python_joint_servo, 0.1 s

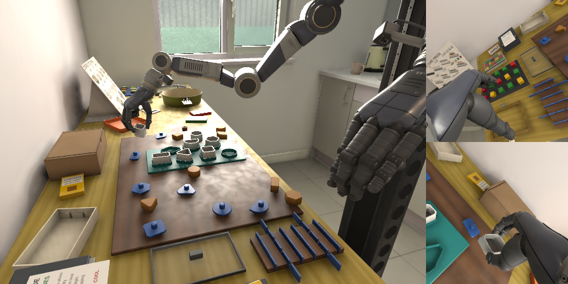R joints 30 50 -7 50 26 -68 -36, 646 -408 958, 0 -1 -100, 99 16 0, 36, tips 15 20 124, 24 71 125, 6 71 125, -10 40 63, -21 39 57. L joints 71 48 -61 123 44 -98 21, 431 286 1099, 0 0 -100, -100 0 0, 96, tips 15 12 123, 21 -106 124, 4 -106 125, -13 -107 122, -28 -104 102. Torso joints 687. Base. Camera 745 477 1278, -36 -84 -41, -92 40 -1
right.servo_j([0.521, 0.869, -0.122, 0.867, 0.457, -1.191, -0.628])
right.gripper.move(0.036)
right.move_thumb(0.015, 0.020, 0.124)
right.move_index(0.024, 0.071, 0.125)
right.move_middle(0.006, 0.071, 0.125)
right.move_ring(-0.010, 0.040, 0.063)
right.move_little(-0.021, 0.039, 0.057)
left.servo_j([1.240, 0.837, -1.059, 2.143, 0.760, -1.712, 0.370])
left.gripper.move(0.096)
left.move_thumb(0.015, 0.012, 0.123)
left.move_index(0.021, -0.106, 0.124)
left.move_middle(0.004, -0.106, 0.125)
left.move_ring(-0.013, -0.107, 0.122)
left.move_little(-0.028, -0.104, 0.102)
torso.move(0.687)
base.move(0.000, 0.000, 0.000)

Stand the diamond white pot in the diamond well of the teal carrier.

right.servo_j([0.538, 0.874, -0.125, 0.877, 0.544, -1.275, -0.794])
right.gripper.move(0.021)
right.move_thumb(0.015, 0.032, 0.122)
right.move_index(0.024, 0.066, 0.124)
right.move_middle(0.006, 0.064, 0.123)
right.move_ring(-0.010, 0.040, 0.060)
right.move_little(-0.020, 0.040, 0.054)
